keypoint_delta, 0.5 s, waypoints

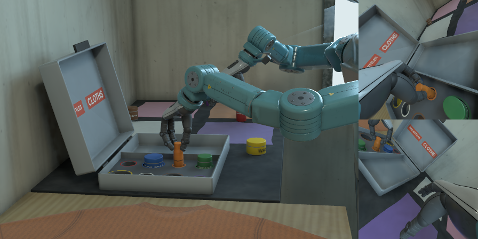R 147 416 1773, 0 100 0, -100 0 -3, 96, tips 15 -12 123, 21 106 124, 4 106 125. L -20 456 1463, 0 100 0, 75 0 -66, 15, tips 15 -29 124, 21 -60 125, 4 -59 125. Base. Camera 540, -1 25 97, 100 3 0

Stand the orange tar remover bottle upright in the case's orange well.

R500500500 L500510500489501511512501490t500493498i499505499m500503499
